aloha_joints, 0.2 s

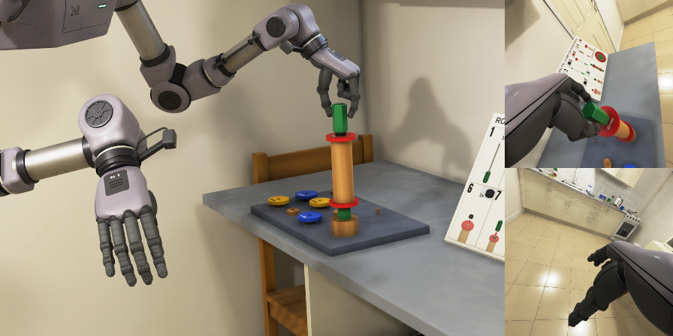R joints -27 7 129 -32 -81 81, 307 -393 228, 24 -2 -97, 28 -96 9, 96, tips 15 -12 123, 26 105 124, 5 106 125, -16 106 122, -40 102 103. L joints 5 29 119 32 -83 3, 486 353 296, 0 0 -100, -98 21 0, 20, tips 14 -22 124, 22 -70 126, 5 -44 65, -12 -42 58, -28 -39 53. Torso joints 790. Base. Camera 702 -1441 623, -22 95 -24, 97 21 -7
[0.092, 0.506, 2.079, 0.555, -1.455, 0.060, 0.21, 0.014, -0.022, 0.124, 0.022, -0.070, 0.126, 0.005, -0.044, 0.065, -0.012, -0.042, 0.058, -0.028, -0.039, 0.053, -0.463, 0.120, 2.244, -0.566, -1.414, 1.413, 1.00, 0.015, -0.012, 0.123, 0.026, 0.105, 0.124, 0.005, 0.106, 0.125, -0.016, 0.106, 0.122, -0.040, 0.102, 0.103, 0.790, 0.000, 0.000, 0.000]

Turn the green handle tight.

[0.124, 0.238, 2.073, 0.027, -1.579, 0.351, 0.21, 0.015, -0.022, 0.124, 0.022, -0.070, 0.126, 0.005, -0.044, 0.071, -0.012, -0.040, 0.064, -0.027, -0.038, 0.058, -0.462, 0.119, 2.244, -0.566, -1.413, 1.413, 1.00, 0.015, -0.012, 0.123, 0.026, 0.105, 0.124, 0.005, 0.106, 0.125, -0.016, 0.106, 0.122, -0.040, 0.102, 0.103, 0.790, 0.000, 0.000, 0.000]
